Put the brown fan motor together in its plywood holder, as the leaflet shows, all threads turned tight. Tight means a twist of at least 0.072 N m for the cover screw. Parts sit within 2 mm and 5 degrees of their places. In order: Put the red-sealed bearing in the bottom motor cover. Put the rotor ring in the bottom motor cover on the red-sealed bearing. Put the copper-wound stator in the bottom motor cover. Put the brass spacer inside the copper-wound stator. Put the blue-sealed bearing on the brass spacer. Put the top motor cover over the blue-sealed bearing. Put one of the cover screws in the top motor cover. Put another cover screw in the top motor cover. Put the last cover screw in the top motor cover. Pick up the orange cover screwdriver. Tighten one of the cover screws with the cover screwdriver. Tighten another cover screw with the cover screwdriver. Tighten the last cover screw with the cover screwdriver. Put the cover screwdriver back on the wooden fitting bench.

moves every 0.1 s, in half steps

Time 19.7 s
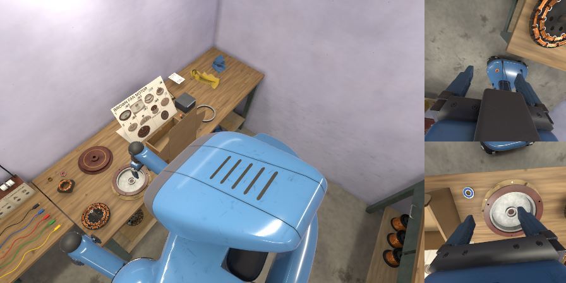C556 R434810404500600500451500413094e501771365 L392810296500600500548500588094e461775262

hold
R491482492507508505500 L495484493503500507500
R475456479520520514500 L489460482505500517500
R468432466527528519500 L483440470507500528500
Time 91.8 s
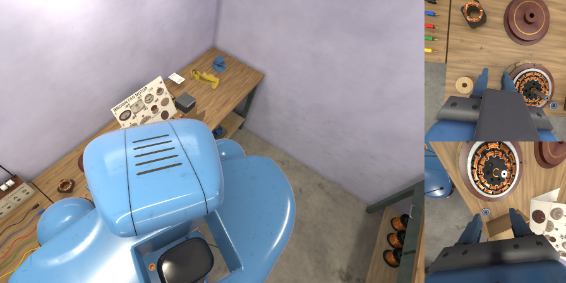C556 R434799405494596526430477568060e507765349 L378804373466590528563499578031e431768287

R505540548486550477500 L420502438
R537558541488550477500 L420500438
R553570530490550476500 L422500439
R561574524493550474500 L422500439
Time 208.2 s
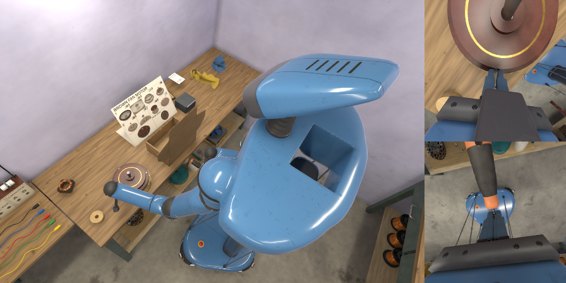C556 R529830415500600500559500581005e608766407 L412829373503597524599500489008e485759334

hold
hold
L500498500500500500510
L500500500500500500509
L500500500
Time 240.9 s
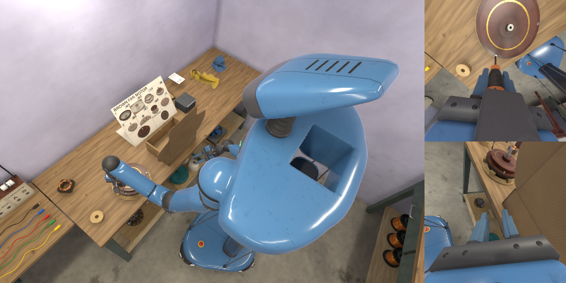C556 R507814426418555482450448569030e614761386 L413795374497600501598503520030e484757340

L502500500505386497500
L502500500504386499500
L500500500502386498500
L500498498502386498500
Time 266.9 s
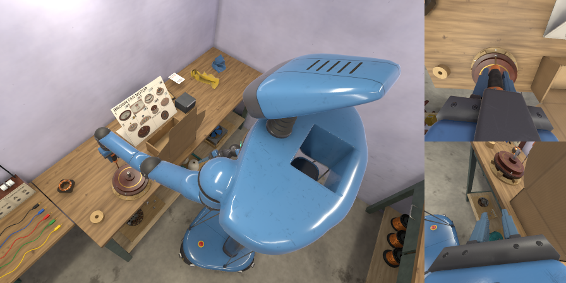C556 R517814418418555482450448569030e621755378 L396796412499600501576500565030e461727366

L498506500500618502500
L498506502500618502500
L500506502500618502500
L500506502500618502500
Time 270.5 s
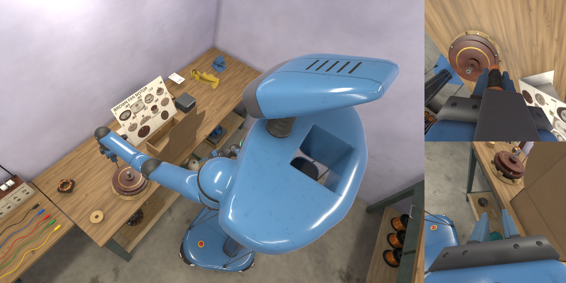C556 R517814418418555482450448569030e621755378 L396795412499600501448498586030e462729366

L500500502500386498500
L500498502500386498500
L500500500502394500500
L502510500502434500500
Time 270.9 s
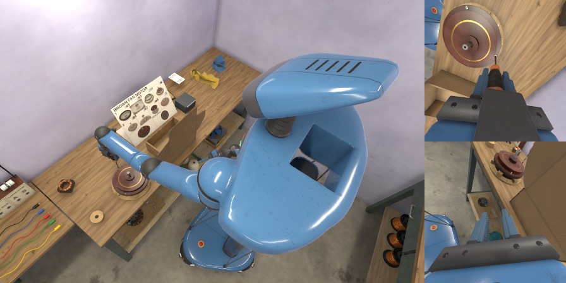C556 R517814418418555482450448569030e621755378 L396795413499600501403498523030e462728366

L502516500500484500500
L500510500500546502500
L500508498498594502500
L500506498498614500500
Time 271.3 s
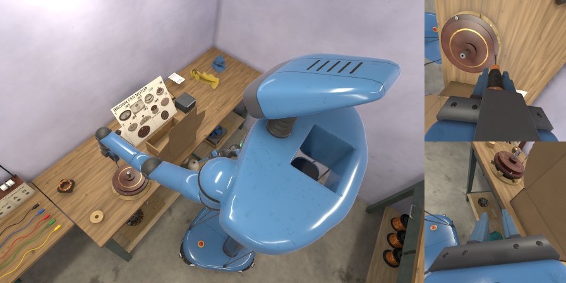C556 R517814418418555482450448569030e621755378 L396796413498600501421498561030e462728366

L498506498498618500500
L498506498498618502500
L498506498498618502500
L498506498498618502500
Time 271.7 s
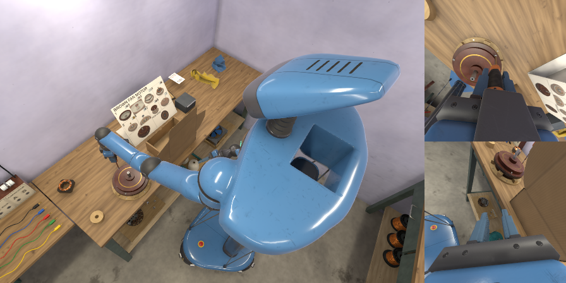C556 R517814418418555482450448569030e621755378 L396796413499600501497499600030e461727366

L498506498498618502500
L498506498498620502500
L498506500498620502500
L498506500498618502500
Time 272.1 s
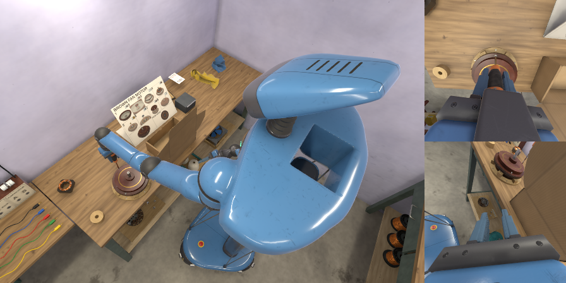C556 R517814418418555482450448569030e621755378 L396796413499600501576500565030e461727366

L498506500500618502500
L498506500500618502500
L498506502500618502500
L500506502498618502500
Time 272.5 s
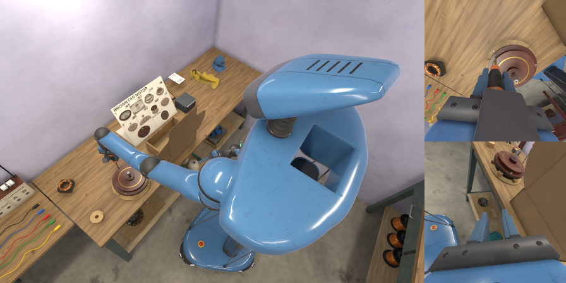C556 R517814418418555482450448569030e621755378 L395796413499600501599501483030e460726366

L500506502498620502500
L500506502500620502500
L500506502500618502500
L502506502500618502500
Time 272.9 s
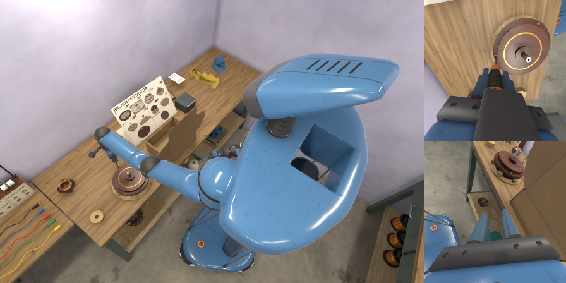C556 R517814418418555482450448569030e621755378 L395796413499600501549501413030e460726367

L502506500500618502500
L502508500500620500500
L502508500498612500500
L502508500500570500500
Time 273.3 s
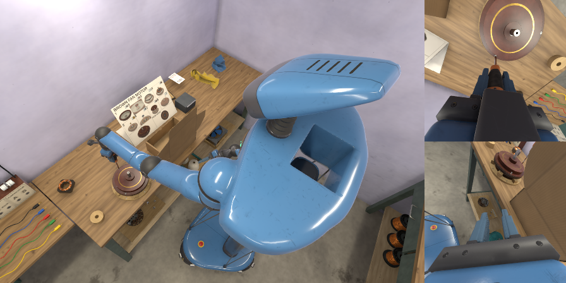C556 R517814418418555482450448569030e621755378 L396796413498600501470500405030e461726367

hold
hold
hold
L500496500500492500500
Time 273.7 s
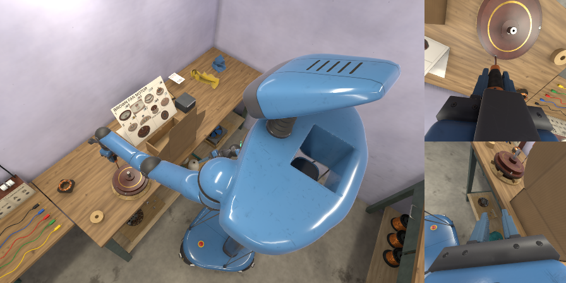C556 R517814418418555482450448569030e621755378 L396796413498600501466500406030e461727367

L500488500500478500500
L500488500500442498500
L500494500502404498500
L500496498502388498500
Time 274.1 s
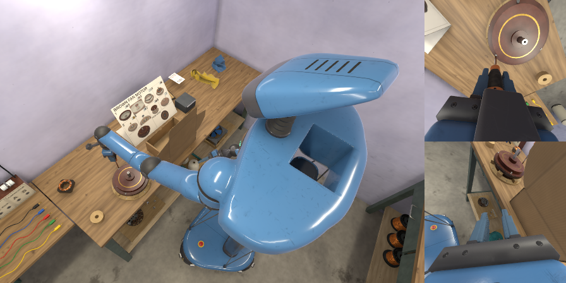C556 R517814418418555482450448569030e621755378 L395795413498600501519502402030e461727366

L500498498502386498500
L500500498500386498500
L500500498500386498500
L500498500502386498500
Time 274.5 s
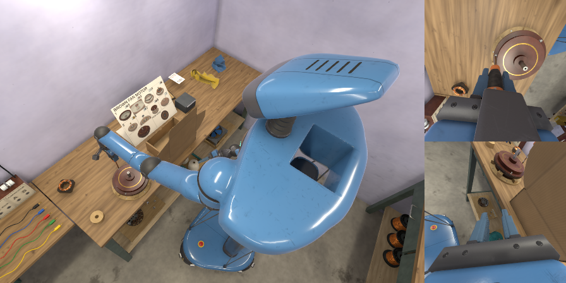C556 R517814418418555482450448569030e621755378 L395795413499600501587502451030e461727366

L500498500502386498500
L500500498500386498500
L500498498500386498500
L502498498502386498500
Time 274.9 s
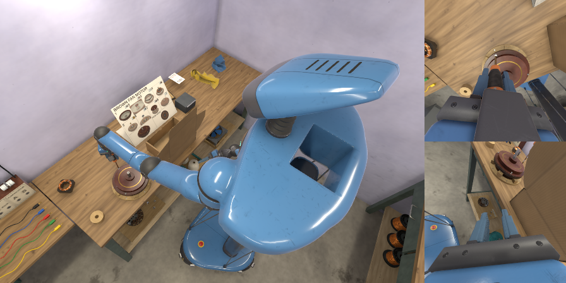C556 R517814418418555482450448569030e621755378 L395795413499600501594501535030e461727366

L502498498502386500500
L502500498500384498500
L502500500502384498500
L500498500502386498500
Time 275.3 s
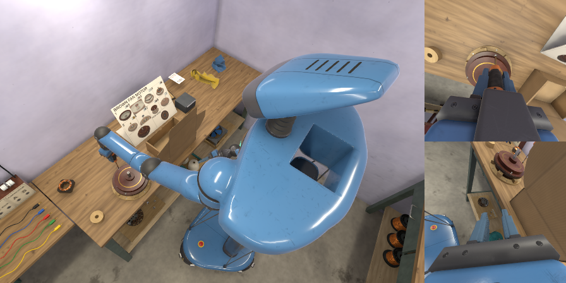C556 R517814418418555482450448569030e621755378 L396795412499600501533499595030e461728366

L502500500502386498500
L500498500502386498500
L502500500500386498500
L502498500500384498500
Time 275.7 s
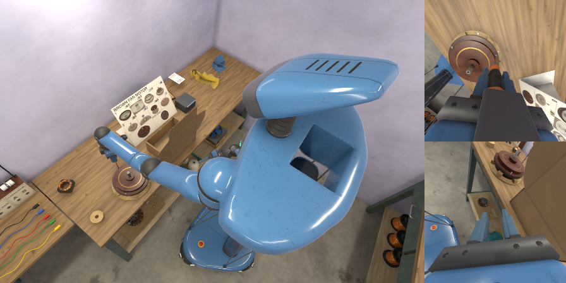C556 R517814418418555482450448569030e621755378 L396795412499600501449499586030e461728366

L502498502502384500500
L500498502502386500500
L500500500502394498500
L500508500500434500500
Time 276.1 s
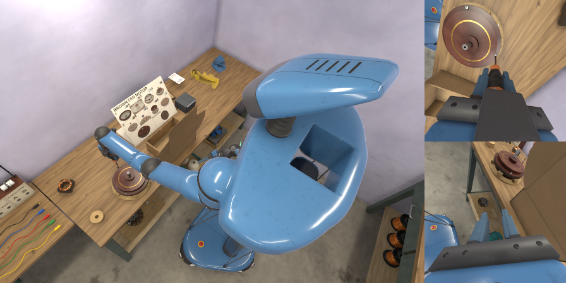C556 R517814418418555482450448569030e621755378 L396795413499600501403498523030e461728366

L502518500500484500500
L502512500500546500500
L500508498498594502500
L500508498498614502500
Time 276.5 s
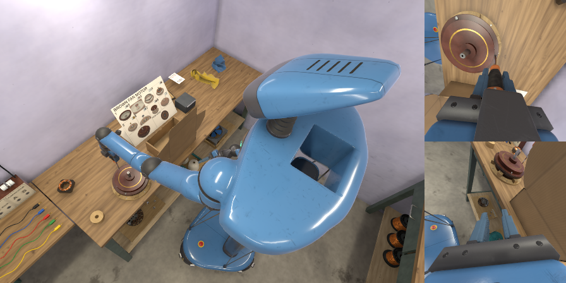C556 R517814418418555482450448569030e621755378 L396797413498600501421498561030e461728366

L498508498498618502500
L498508498498618502500
L498508498498618502500
L498508498498618502500
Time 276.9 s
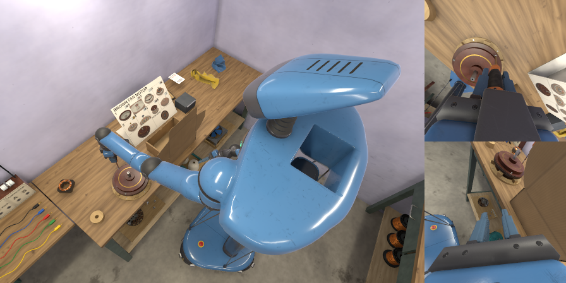C556 R517814418418555482450448569030e621755378 L396797413499600501498499600030e461728366

L498508498498618502500
L496508499498618502500
L496508499498618502500
L498508500498618502500
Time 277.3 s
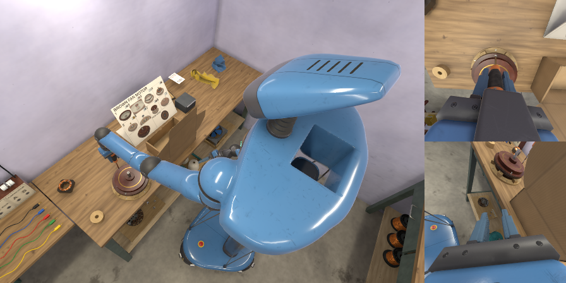C556 R517814418418555482450448569030e621755378 L396797412499600501576500565030e460726366

L498508500500618502500
L498508500500618502500
L498508502500618502500
L500508502497620504500
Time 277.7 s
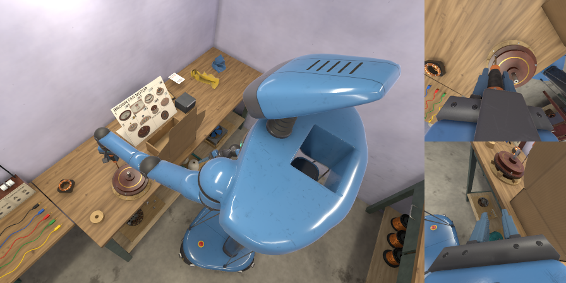C556 R517814418418555482450448569030e621755378 L395797413499600501598501483030e460726366

L500508502499620504500
L500508502500618502500
L500508502498618502500
L500508502498618502500
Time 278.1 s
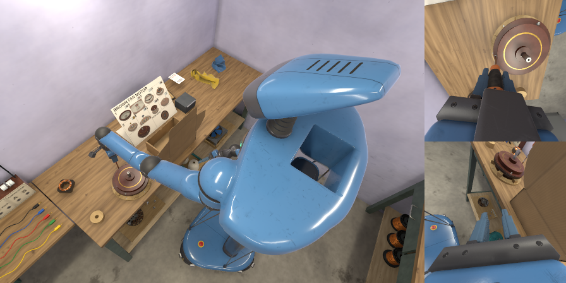C556 R517814418418555482450448569030e621755378 L395797413498600501549501413030e460726367

L500508500500618500500
L500508500500620500500
L502508500500610502500
L502508500500570502500
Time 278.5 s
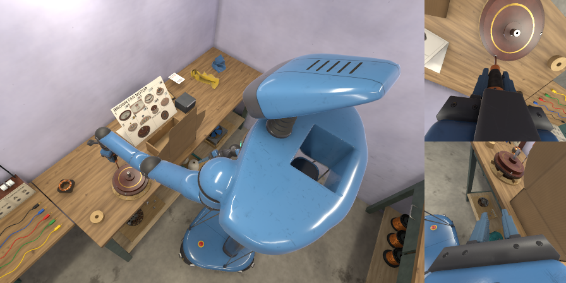C556 R517814418418555482450448569030e621755378 L396797413498600501470501405030e461726367

L502508500500526500500
hold
hold
L500498500500492498500
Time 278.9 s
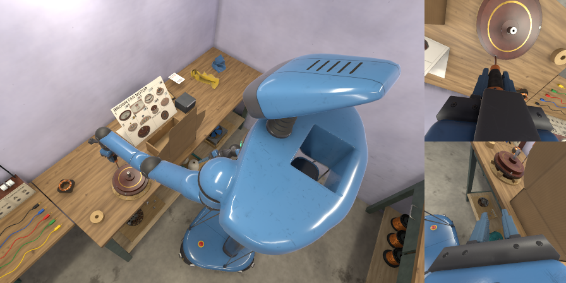C556 R517814418418555482450448569030e621755378 L396797413498600501466500406030e461727367

L500490500500476498500
L500488500500440498500
L500492500502406500500
L500496498502390500500
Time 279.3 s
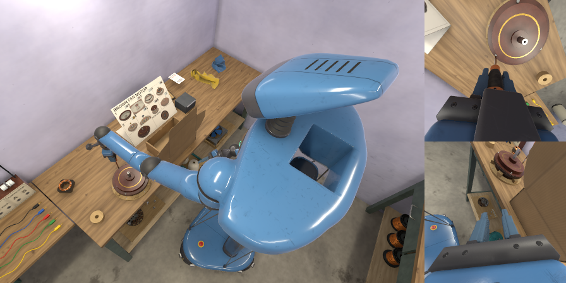C556 R517814418418555482450448569030e621755378 L395795413498600501519502402030e461727366

L500498498502386498500
L500498498500386498500
L498500500500386498500
L500500500502386498500
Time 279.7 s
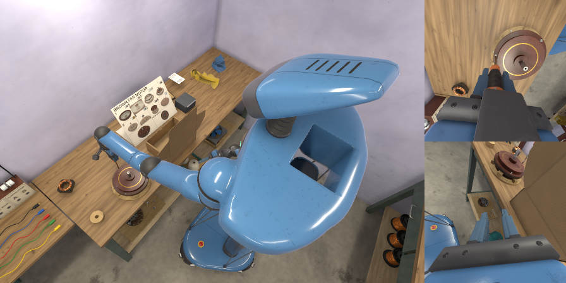C556 R517814418418555482450448569030e621755378 L395795413499600501587502451030e461727366

L500498498502384498500
L500498498502386498500
L502498498500386498500
L502500498500386498500
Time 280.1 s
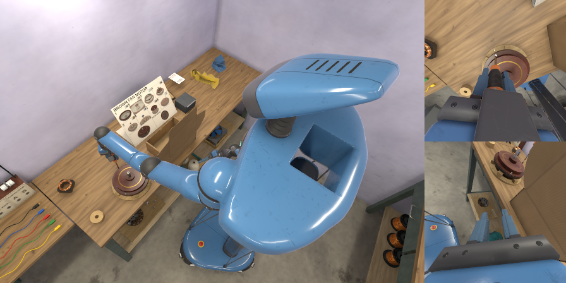C556 R517814418418555482450448569030e621755378 L395795413499600501594501535030e461727366

L502500498502384498500
L500500498502384498500
L500498500500386498500
L502498500500386500500
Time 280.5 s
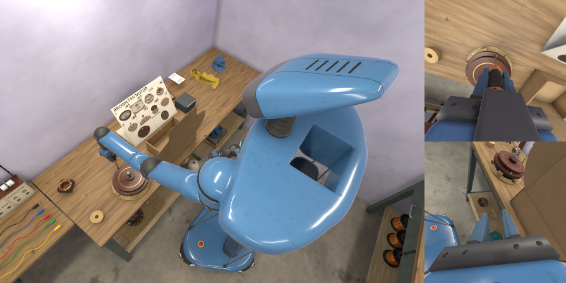C556 R517814418418555482450448569030e621755378 L395795412499600501533500594030e461727366

L504500501502386500500
L502500500502386498500
L500498500502386498500
L500498500502386498500
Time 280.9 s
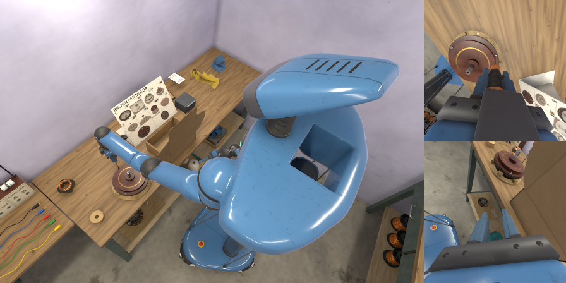C556 R517814418418555482450448569030e621755378 L396795412499600501449498586030e461728366

L502500500502386498500
L502498502502384500500
L502500502500392500500
L500508500500434500500
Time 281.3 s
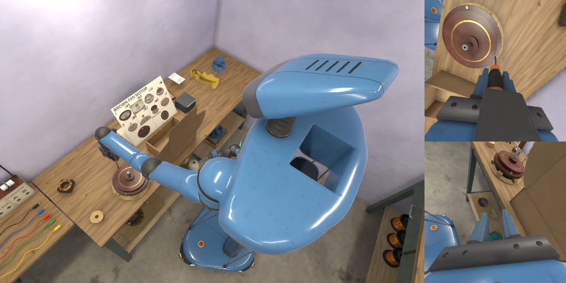C556 R517814418418555482450448569030e621755378 L396796413498600501403498523030e462728366

L500516500500486500500
L500512498500546500500
L501510496498592500500
L500508498498614502500
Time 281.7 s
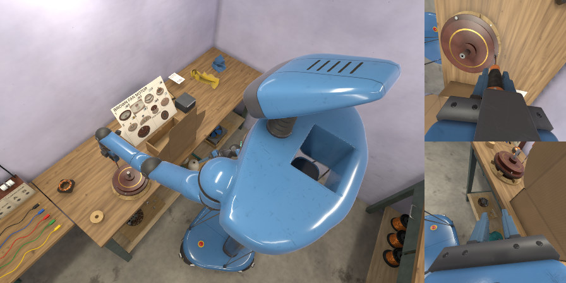C556 R517814418418555482450448569030e621755378 L396797413498600502421498561030e461727366

L500508498498618502500
L498508498498618502500
L498508498498618502500
L498508498498620502500
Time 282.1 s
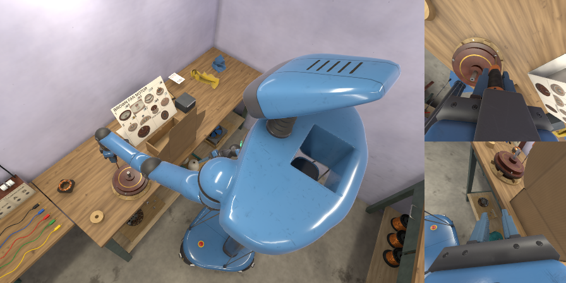C556 R517814418418555482450448569030e621755378 L396797413499600502497498600030e461728366

L498508498498620502500
L498508498498618502500
L498508500498618502500
L498508500498618502500
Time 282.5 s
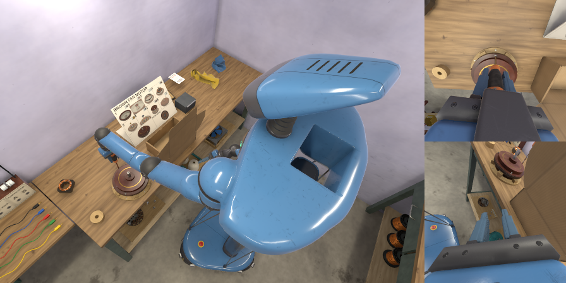C556 R517814418418555482450448569030e621755378 L396797413499600501576500565030e461727366

L498508500497618504500
L498508500497618504500
L498508502498620502500
L498508502498620502500
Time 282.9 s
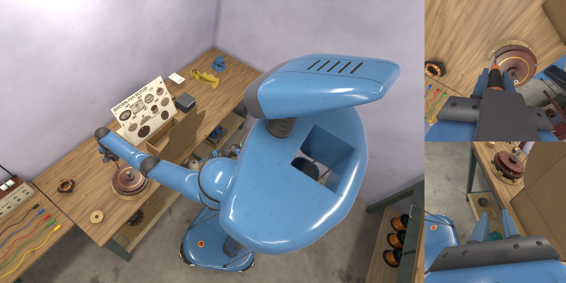C556 R517814418418555482450448569030e621755378 L395797413499600501598501482030e460726367

L498508502500618502500
L500508500500618502500
L500508500500620502500
L500508502500618502500
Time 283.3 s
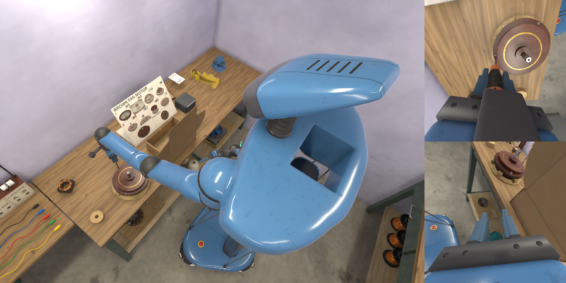C556 R517814418418555482450448569030e621755378 L395797413499600501548501412030e460726367

L500508502500618502500
L502510502500620502500
L502510500500610502500
L502508500500570502500
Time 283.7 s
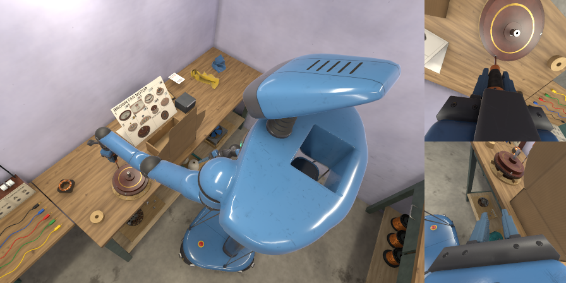C556 R517814418418555482450448569030e621755378 L396797413498600501470500405030e461726367

L500508500500526500500
hold
hold
L500498500500492500500
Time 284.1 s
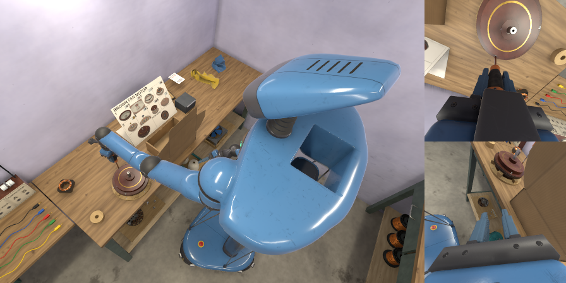C556 R517814418418555482450448569030e621755378 L396797413498600501466500406030e460726367

L500490500500476500500
L500488500502440498500
L500494500502406498500
L500498498502390498500
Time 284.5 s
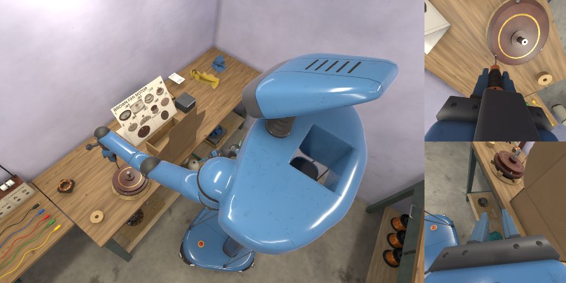C556 R517814418418555482450448569030e621755378 L395796413499600501519501402030e461727366

L500498498502386498500
L500498498500386498500
L500500500500386498500
L500500500500386498500
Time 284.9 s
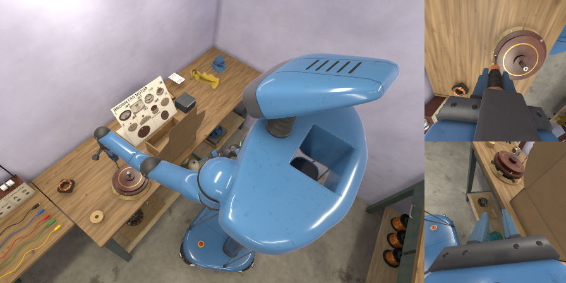C556 R517814418418555482450448569030e621755378 L395796413499600501587502451030e461727366

L500498498502384498500
L500496498502386500500
L500498498500386498500
L502500498500386498500
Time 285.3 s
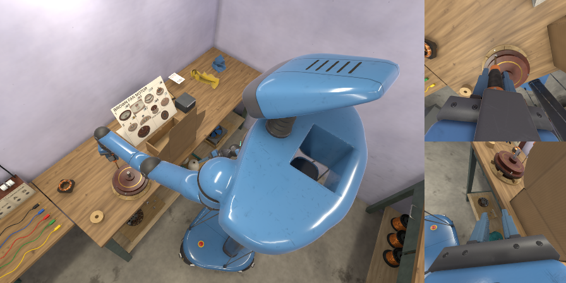C556 R517814418418555482450448569030e621755378 L395795412499600501594501535030e461727366

L502500498502386498500
L502500500502386498500
L500500500502384498500
L500498500500384498500
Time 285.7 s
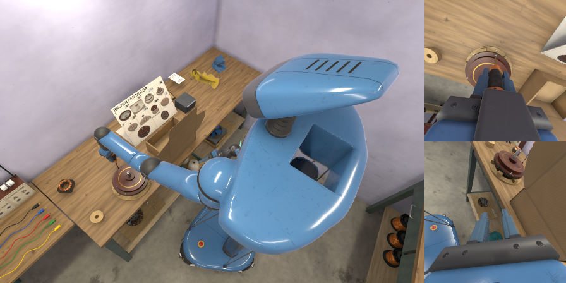C556 R517814418418555482450448569030e621755378 L395796412499600501533499595030e461728366

L502498498500386498500
L502498500502386500500
L502500500502386500500
L502500500502386498500
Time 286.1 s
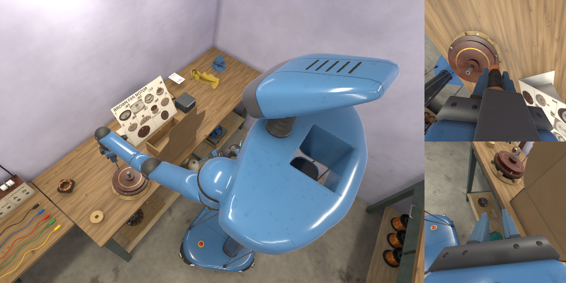C556 R517814418418555482450448569030e621755378 L396796412499600501449498586030e461728366

L502498502502386498500
L500498502502384498500
L500500500500392498500
L500508500500434500500
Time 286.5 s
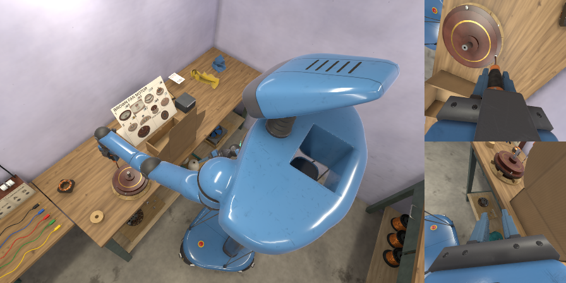C556 R517814418418555482450448569030e621755378 L396796413499600501403499523030e461727366

L502516500500486502500
L502514498500546502500
L501510496498594502500
L498510498498614500500
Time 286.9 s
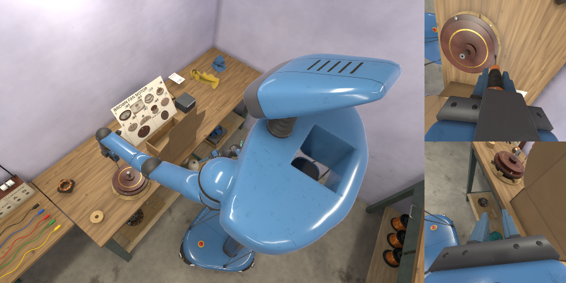C556 R517814418418555482450448569030e621755378 L396797413498600502421497561030e461728366

L498510498496618499500
L498510498498618502500
L499510496498618502500
L498510498498618502500
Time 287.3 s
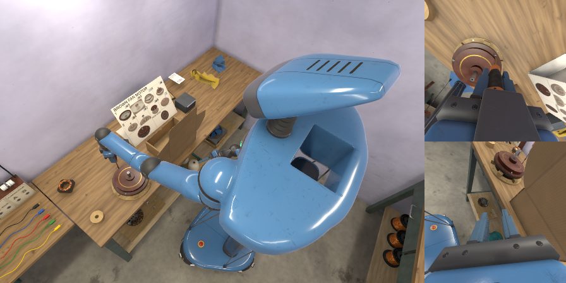C556 R517814418418555482450448569030e621755378 L396797413499600502497498600030e461727366

L498510498498618502500
L498510498498618502500
L498510498498618502500
L498510500497618504500
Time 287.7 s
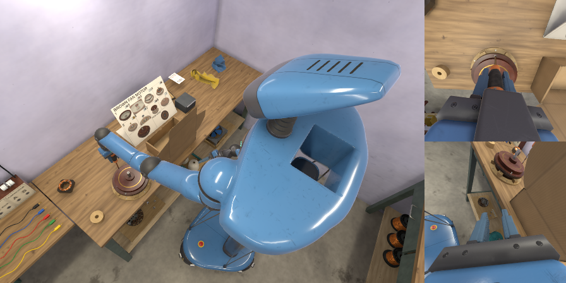C556 R517814418418555482450448569030e621755378 L396797413499600502576500565030e460726366

L498510500497618504500
L498510500498620502500
L496510499498620502500
L498510500498618502500
